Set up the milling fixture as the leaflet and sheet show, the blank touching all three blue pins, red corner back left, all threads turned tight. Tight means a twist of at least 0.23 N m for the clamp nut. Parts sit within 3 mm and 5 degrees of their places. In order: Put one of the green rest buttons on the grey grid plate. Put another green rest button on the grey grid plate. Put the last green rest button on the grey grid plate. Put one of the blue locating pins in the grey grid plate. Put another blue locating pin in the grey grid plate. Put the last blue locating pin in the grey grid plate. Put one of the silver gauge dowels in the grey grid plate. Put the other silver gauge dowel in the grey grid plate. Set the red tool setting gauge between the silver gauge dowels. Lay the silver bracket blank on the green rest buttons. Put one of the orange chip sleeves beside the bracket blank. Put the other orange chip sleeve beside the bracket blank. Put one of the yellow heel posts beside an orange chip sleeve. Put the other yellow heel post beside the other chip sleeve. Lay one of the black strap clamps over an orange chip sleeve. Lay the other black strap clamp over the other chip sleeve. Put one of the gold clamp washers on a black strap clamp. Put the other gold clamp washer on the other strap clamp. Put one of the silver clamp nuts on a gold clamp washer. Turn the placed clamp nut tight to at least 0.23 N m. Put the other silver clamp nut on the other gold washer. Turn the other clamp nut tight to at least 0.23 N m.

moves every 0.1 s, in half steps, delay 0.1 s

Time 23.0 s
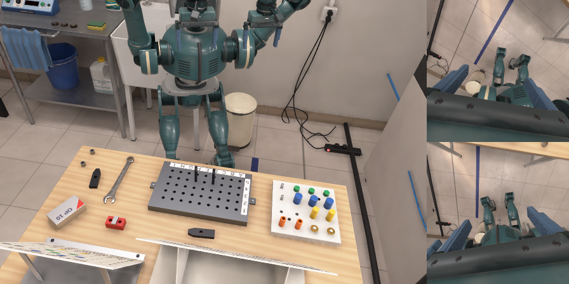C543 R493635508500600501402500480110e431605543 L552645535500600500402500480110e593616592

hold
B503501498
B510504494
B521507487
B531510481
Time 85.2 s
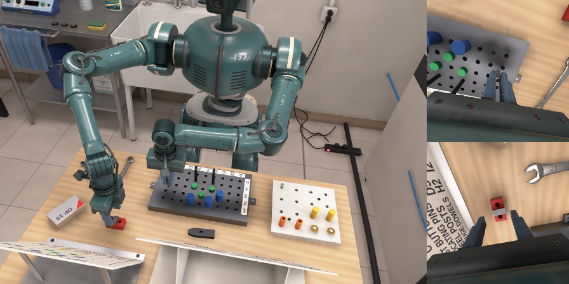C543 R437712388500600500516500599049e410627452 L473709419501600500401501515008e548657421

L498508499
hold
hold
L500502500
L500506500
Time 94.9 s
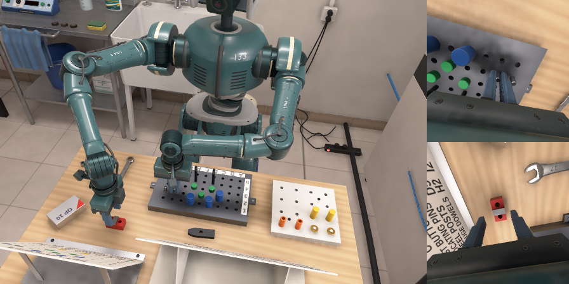C543 R437712388500600500516500599049e410627452 L478717418500600500401500515008e554660420

R501540503
R499546502
R499540502
R500530500
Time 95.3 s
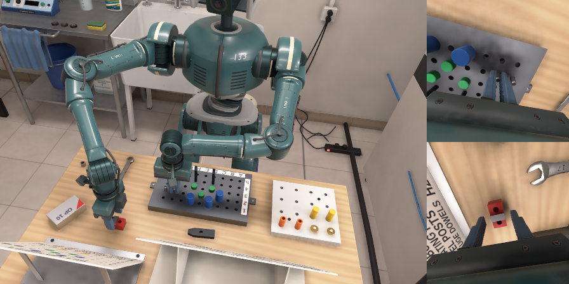C543 R437719388500600500516500599049e411631451 L478717418500600500401500515008e554660420

R501516498
hold
hold
R500498500500500500460 L500504500501500498511
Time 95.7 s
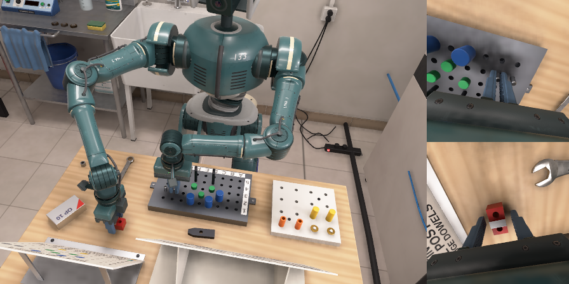C543 R437723388500600500516500599049e411633450 L478717418500600499401500515008e554660420

R500500500500500500460
R498500499500500500460
L500500500
hold
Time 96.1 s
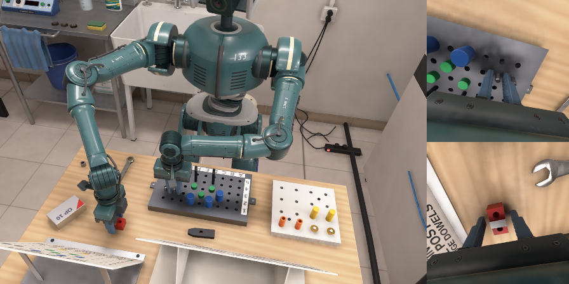C543 R437723388500600500516500599049e411633450 L479718418501600500401501515019e554660420

hold
R500500500500500500460
R500500500500500500465
hold
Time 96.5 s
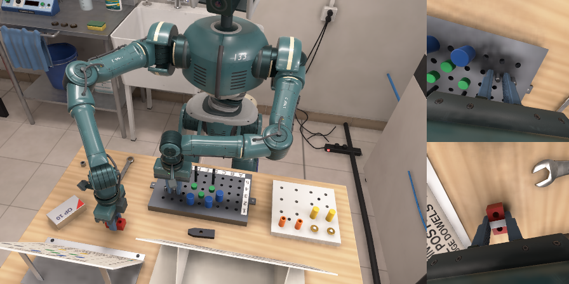C543 R437723388500600500516500599028e411633450 L479717418500600500401500515019e554660420

hold
L500496500
L500482500
L504466498
L525452493
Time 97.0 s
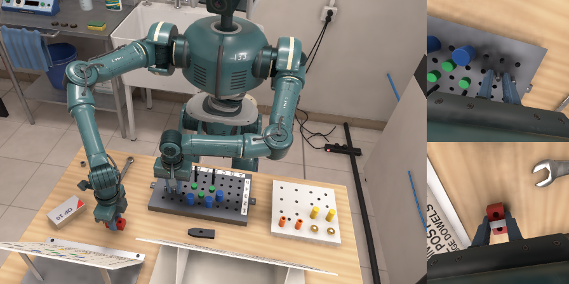C543 R437723388500600500516500599028e411633450 L479715418501600500401501515019e554658420

L549448485499500502503
L576458475
R500498500 L592470469502500501504
R502482501 L600478467
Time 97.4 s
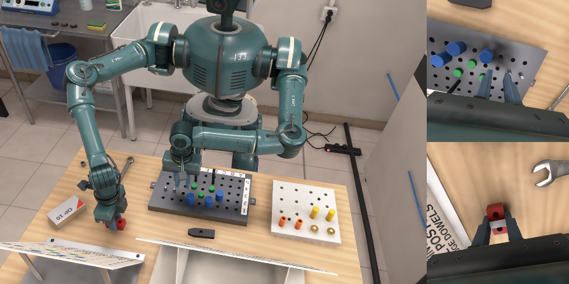C543 R437723388500600500516500599028e411633450 L488706415500600499401500515022e564654417

R507464505 L602484466
R530450523 L603488467
R557450547 L605490468501500498504
R575458560 L603492467
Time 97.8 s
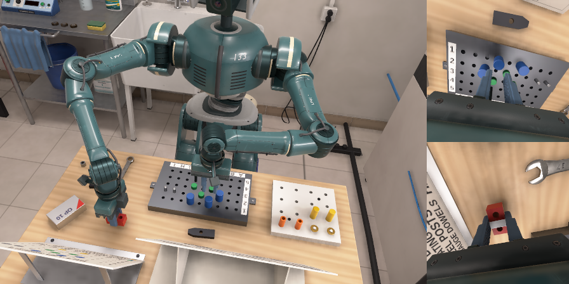C543 R441716392500600500516500599028e409626452 L513702407499600500401499515027e590652418

R583466567e505456506 L604496465
R586472569500498500500 L604500465
R586476569 L603502467498500499504
R583482567 L603504467
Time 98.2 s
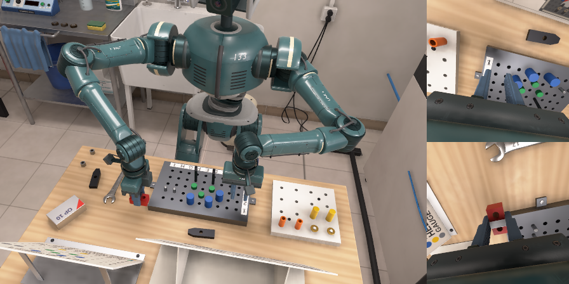C543 R456709404499600500516501599028e410620453 L532701401500600500401500515027e604650423

R579488562 L603508467
R562500548 L599516469
R540508530 L588522471
R519508515 L565526477
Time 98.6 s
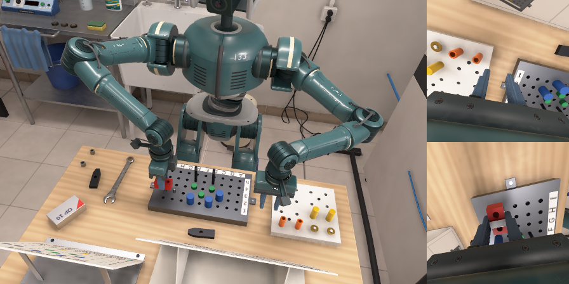C543 R472707417499600500515501599028e415616451 L554703394500600500401500515031e619649432

L538526487
R500498500 L517518497
R500498500
L500500500
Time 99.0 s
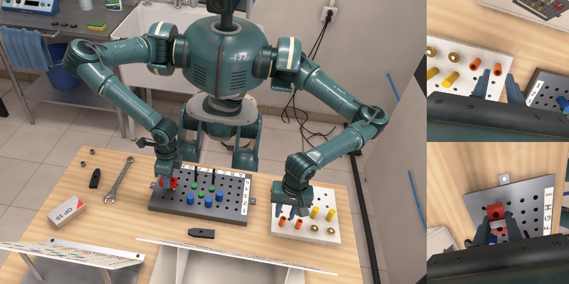C543 R475708419500600500515500599028e416616450 L564708391500600500401500515031e624650436

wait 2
R504504498
R505508496
R505510496
R501510498
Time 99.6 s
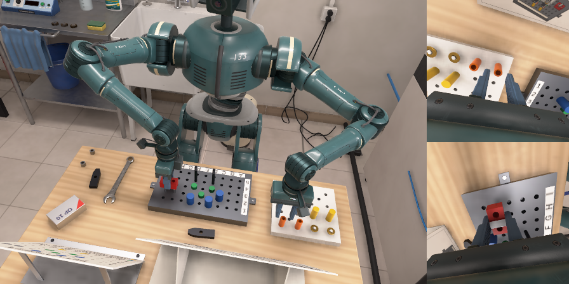C543 R475709418500600500515500599028e417617449 L564708391500600500401500515031e624650436

R500510500
R500510500e505500496
R500518500e506504495
R500524500500502500500e507510493
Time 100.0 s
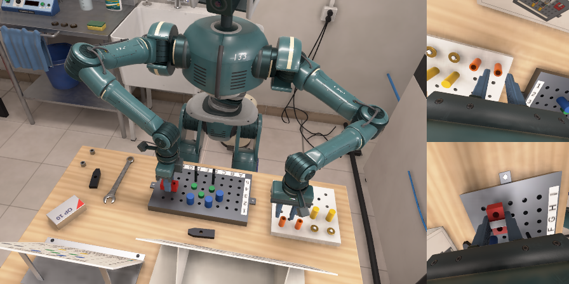C543 R476712418500600500515500599028e418618448 L564708391500600500401500515031e624650436

R500522500
R500514500
R500506500 L500500500
hold
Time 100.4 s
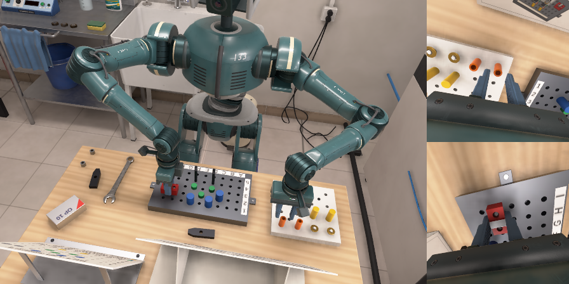C543 R476716418500600500516500599028e419620447 L564708391500600500401500515031e624650436

hold
R500504500500500500510
R500504500500500500509
hold
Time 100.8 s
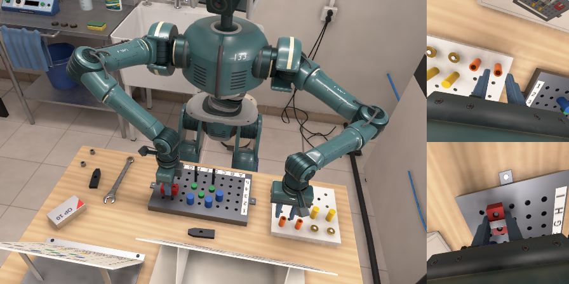C543 R476717418500600500516500599033e419620447 L564708391500600500401500515031e624650436

R500500500
R499490502
R500472500
R490456498500494500503
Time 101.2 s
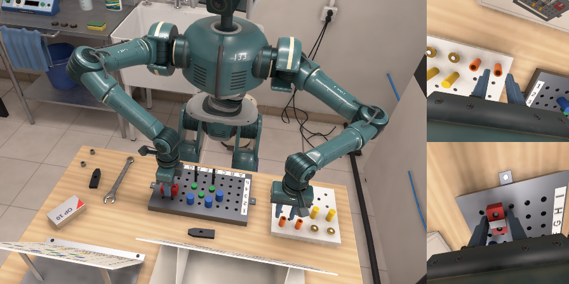C543 R475715418500600500516500599037e419620447 L564708391500600500401500515031e624650436

R469446493500486500500
R444452486500478500505
R424468479500470500500
R412482476500464500505
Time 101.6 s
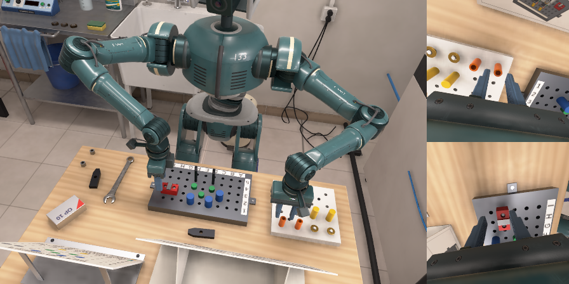C543 R465705415500600499501501600045e410616455 L564708391500600500401500515031e624650436

R407492477502462501500e454508541
R408496475502462501505e457520538
R409500476500464500500e457534538
R409504476500464500505e464530534
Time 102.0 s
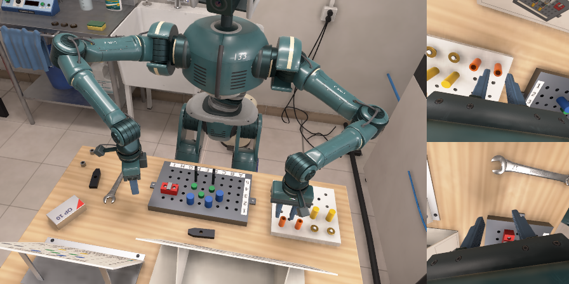C543 R447703410500600500477500597055e402618462 L564708391500600500401500515031e624650436

R408506475499462502500e476516527
R409506473499462502505e481512524
R409508473500462500500
R409512476502464501505
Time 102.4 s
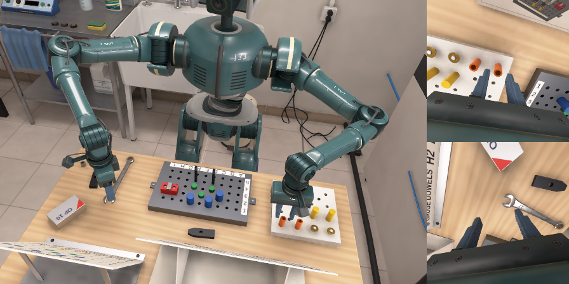C543 R426705404501600500448500586065e395624469 L564708391500600500401500515031e624650436

R408514475501462503500
R408516475499462502504
R409518476499464502500
R424520479500470500500
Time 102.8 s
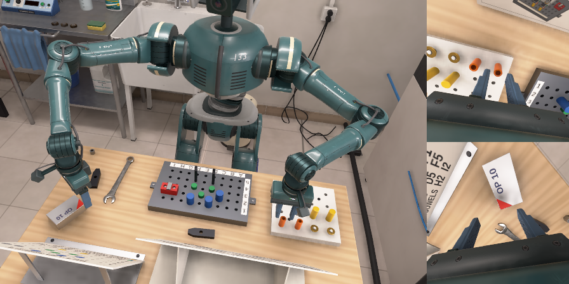C543 R408708400500600500430500571074e394628470 L564708391500600500401500515031e624650436

R448520483500478500500
R470518491499486502500
R488508496
R498502499499498502503
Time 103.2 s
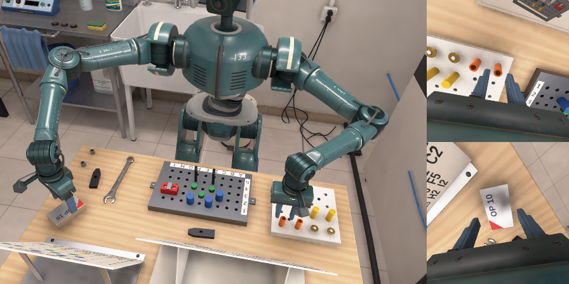C543 R398712397500600500420500560074e394632468 L564708390500600500401500515031e624650436

R500500500
R500500500500500500500
hold
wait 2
R500512500500502500500
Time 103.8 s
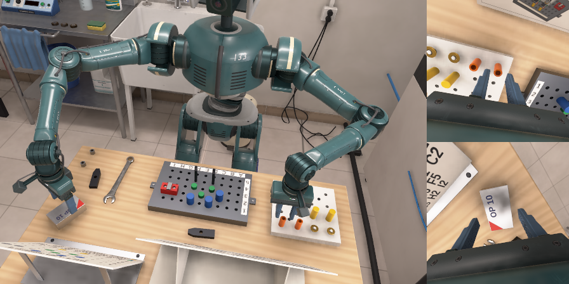C543 R398712397500600500420500560077e394632468 L564708391500600500401500515031e624650436

R499524502500504500500
R497538501500504500500
R496546499
R498540499500502500500e508510488
